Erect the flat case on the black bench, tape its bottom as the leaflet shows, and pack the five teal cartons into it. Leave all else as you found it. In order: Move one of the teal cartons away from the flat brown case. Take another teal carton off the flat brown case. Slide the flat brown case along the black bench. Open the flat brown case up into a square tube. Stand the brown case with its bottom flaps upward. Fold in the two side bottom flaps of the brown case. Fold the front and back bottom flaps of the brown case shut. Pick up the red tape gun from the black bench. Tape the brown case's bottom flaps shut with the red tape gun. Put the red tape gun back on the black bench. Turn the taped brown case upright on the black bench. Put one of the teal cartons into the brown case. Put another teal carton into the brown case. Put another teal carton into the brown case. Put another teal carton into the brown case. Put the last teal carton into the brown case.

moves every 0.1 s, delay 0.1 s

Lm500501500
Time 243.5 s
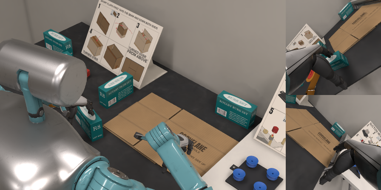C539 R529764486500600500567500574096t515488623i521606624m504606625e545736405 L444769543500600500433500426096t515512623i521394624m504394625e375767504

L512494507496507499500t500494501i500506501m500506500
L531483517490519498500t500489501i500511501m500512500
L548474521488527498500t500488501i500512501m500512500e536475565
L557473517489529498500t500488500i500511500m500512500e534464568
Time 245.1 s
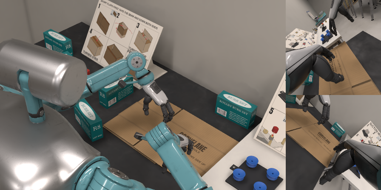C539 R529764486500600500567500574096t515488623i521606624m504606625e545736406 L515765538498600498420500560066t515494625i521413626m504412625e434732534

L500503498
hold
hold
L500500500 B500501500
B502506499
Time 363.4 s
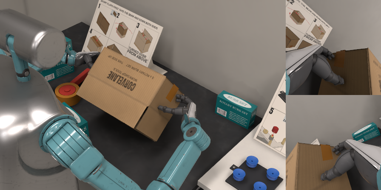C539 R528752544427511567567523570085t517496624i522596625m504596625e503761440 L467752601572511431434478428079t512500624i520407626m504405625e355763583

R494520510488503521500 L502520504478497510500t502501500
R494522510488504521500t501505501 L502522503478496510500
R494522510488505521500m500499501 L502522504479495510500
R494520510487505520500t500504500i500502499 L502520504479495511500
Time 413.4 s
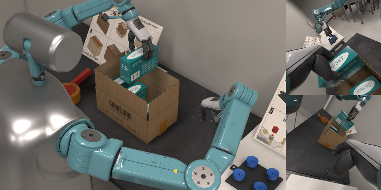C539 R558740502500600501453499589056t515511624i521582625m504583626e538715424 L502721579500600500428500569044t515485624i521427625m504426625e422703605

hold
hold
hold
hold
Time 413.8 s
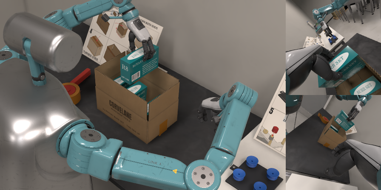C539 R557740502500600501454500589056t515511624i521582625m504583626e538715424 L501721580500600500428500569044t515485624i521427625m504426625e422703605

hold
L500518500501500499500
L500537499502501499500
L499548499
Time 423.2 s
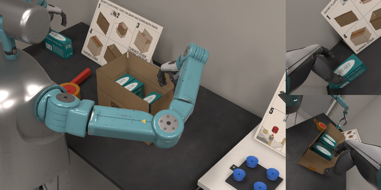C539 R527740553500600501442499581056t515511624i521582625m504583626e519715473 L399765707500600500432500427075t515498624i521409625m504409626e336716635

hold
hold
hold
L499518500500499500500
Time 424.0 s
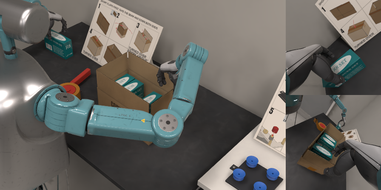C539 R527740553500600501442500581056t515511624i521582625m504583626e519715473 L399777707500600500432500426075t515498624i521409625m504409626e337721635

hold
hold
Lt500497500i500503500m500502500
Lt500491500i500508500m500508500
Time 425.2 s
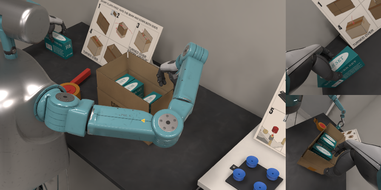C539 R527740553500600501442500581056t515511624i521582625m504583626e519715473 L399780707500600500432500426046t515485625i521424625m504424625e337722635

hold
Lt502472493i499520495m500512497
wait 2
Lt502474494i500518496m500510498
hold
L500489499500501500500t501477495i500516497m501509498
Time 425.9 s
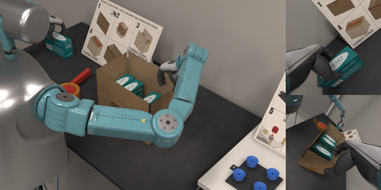C539 R527740553500600501442500581056t515511624i521582625m504583626e519715473 L399780707500600500432500426044t515484624i521425625m504425625e337722635

L501470496500504500500t501478495i500515497
L506455488500510500500t501479496m500508498
L513451475500518500500t501480496i500514497m500508498
L521455465500521500500
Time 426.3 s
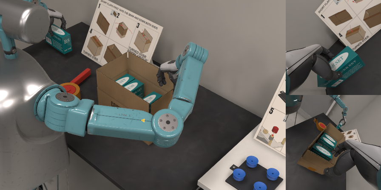C539 R527740553500600501442500581056t515511624i521582625m504583626e519715473 L401765701500600500422500437044t515484624i521425625m504425626e334717635

L526460459500520500500t501481496
L530465456500518500500i499513497e498489501
L533468455500516500500t501480496e503490502
L535470454499515500500t501478496i499514497e509492504
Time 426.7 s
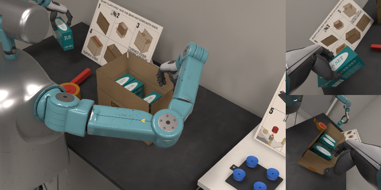C539 R527740553500600501442500581056t515511624i521582625m504583626e519715473 L411752686500600501410500457044t515484624i521426625m504425626e332713634

L535472453499514500500t501476495i500515497m500509498
L535474453499513500500
L536474454499513499500
L537475454499513499500t502476495
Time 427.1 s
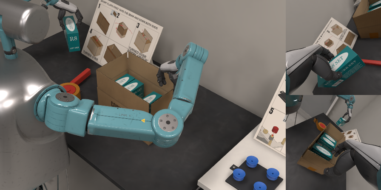C539 R527740553500600501442500581056t515511624i521582625m504583626e519715473 L426740666500600500403500476044t515484624i521426625m504425626e337711636

L537477453500512500500
L537478453500512500500e533491506
L537479453500512500500t502477495e534491504
L538480454499512500500e538491502
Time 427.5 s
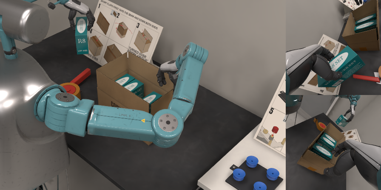C539 R527740553500600501442500581056t515511624i521582625m504583626e519715473 L443730644500600500400500496044t515484624i521426625m504425626e352708639

L539480454500512500500e541491500
L539482453500512500500e543491498
L539483453500512499500e545490495
L539484454499513500500t501478496i499514497m500508498e547490491
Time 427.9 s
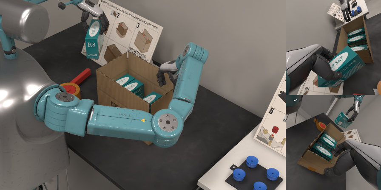C539 R527740553500600501442500581056t515511624i521582625m504583626e519715473 L457723626500600500401500511044t516484624i521426625m504425626e366705639

L539485453500513500500e548489487
L541487453500514499500e549489483
L542488454500515499500e548489479
L542491455500517499500e549491474
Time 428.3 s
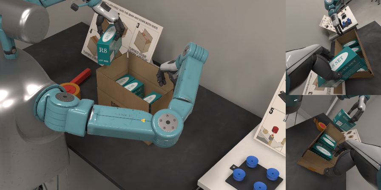C539 R527740553500600501442500581056t515511624i521582625m504583626e519714473 L474718606500600500405500531044t516484624i521426625m504425626e386700633

L543495455500519499500e548493469
L541504460500522500500e548497464
L538515469500526500500e543501462
L527516481500522499500e530500470
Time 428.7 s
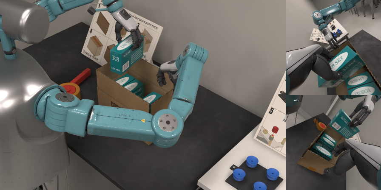C539 R527740553500600501442500581056t515511624i521582625m504583626e519715473 L493719587499600500422499562044t516484624i521426625m504425626e412697615

L512509492500511499500e512499486
L502501499500503499500
hold
hold
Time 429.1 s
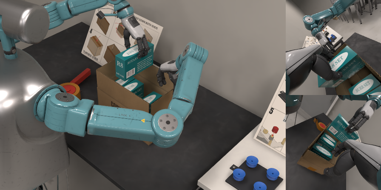C539 R527740553500600501442500581056t515511624i521582625m504583626e519715473 L496722585500600500428500570044t516484624i521426625m504425626e415697611

L499516501501500499500
L498534502502500498500
L498546502502500499500
L499547501
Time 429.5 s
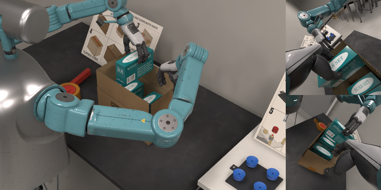C539 R527740553500600501442500581056t515511624i521582625m504583626e519715473 L496734586501600502428500570044t516484624i521426625m504425626e413705614

L500548499
L500548500e495525502
L500548500e495524500
L500547500e496524498
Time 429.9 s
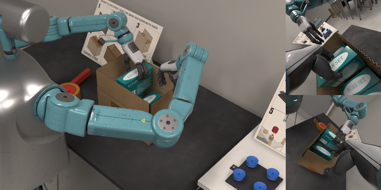C539 R527740553500600501442500581056t515511624i521582625m504583626e519715473 L496752586501600502429499570044t516484624i521426625m504425626e411714615

L502544498e499523494
L504538495e502519491
L509524490e508509488
L513509486e513498487
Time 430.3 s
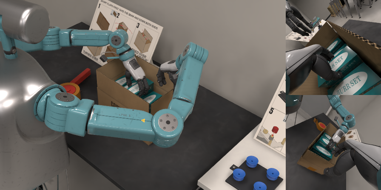C539 R527740553500600501442500581056t515511624i521582625m504583626e519715473 L497770584501600502429499570044t516484624i521426625m504425626e411723613

L516500483e515490486
L515498484e515489486
L509498490e509493491
L502499498e502497498
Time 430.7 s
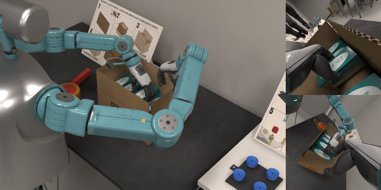C539 R527740553500600501442500581056t515511624i521582625m504583626e519715473 L503771578501600502429499570044t516485624i521426625m504425626e417721606

L493501508e493501509
L486504514e486505516
L487511514e487508514
L491516509e492509506
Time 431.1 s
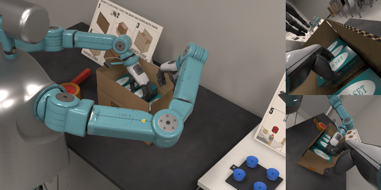C539 R527740553500600501442499581056t515511624i521582625m504583626e519715473 L500772581502600502428500570044t516485624i521426625m504425626e414721609

L496517503e496509500
L499514501t500483497i500510498m500506498e499507498
L500508500t500494500i500503500m500502500
L499503501t500501500i500499500m500499500
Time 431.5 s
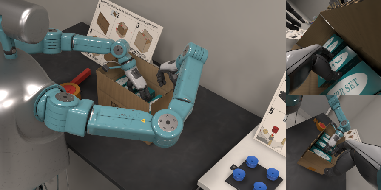C539 R527740553500600501442500581056t515511624i521582625m504583626e519715473 L498779583502600502429500570045t516485624i521426625m504426626e412725610

Lt500501500i500499500m500498500
Lt500501500i500498500m500498500
L499503501t500502500i500498500m500497500
Lt500506500i500494500m500492500
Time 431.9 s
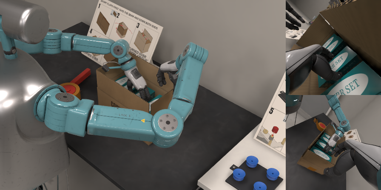C539 R527740553500600501442500581056t515511624i521582625m504583626e519715473 L498779583502600502429500570048t515486625i521423625m504424626e412725611

Lm500491499
L499502501t500505499m500490499
Lt500506499m500489499
hold
Lt500509500m500488500
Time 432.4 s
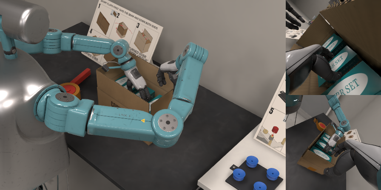C539 R527740553500600501442500581056t515511624i521582625m504583626e519715473 L498779583501600502428499570051t515485624i521418625m504422624e412725611

Lm500487500
L500500500t500512499i500499500m500486500
L500497500t500512499m500485500
L500493500t500513499m500484500
L500491499t500514499m500484500
L500480499t500514500
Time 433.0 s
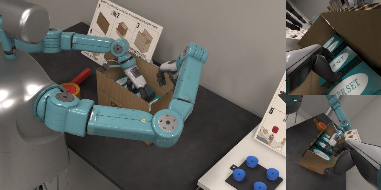C539 R527740553500600501442500581056t515511624i521582625m504583626e519715473 L498776583502600502428500570059t515490624i521417625m504415624e412724612

L500464500t500512500
L500450501t500506500m500502501
L500445500t500493500m500509501e502469505
L499445500t500490501m500510501e503468503
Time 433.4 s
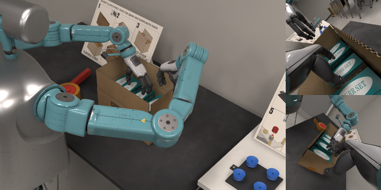C539 R527740553500600501442500581056t515511624i521582625m504583626e519715473 L498761583502600502429500570073t515500624i521417625m504407625e412718613

L500445500m500507500e504469500
R504491491t500494500i500506500m500505500 L491448503t500506500i500489500m500493500e496473506
R511475476t500489500i500512500m500511500 L475452508t500510500i500487500m500489500e483478518
R516465461t500488500i500513500m500512500 L459459514e468483529
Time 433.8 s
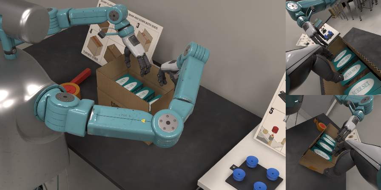C539 R528737550500600501442499581062t515508625i521585625m504586626e519714473 L495738584502600502429500570070t515495625i521411626m504411626e412705615

R520468451i500508500 L449468517e460488532
R523475446 L444475519e454493531
R524480443 L441480520e450496528
R519486455 L453487516
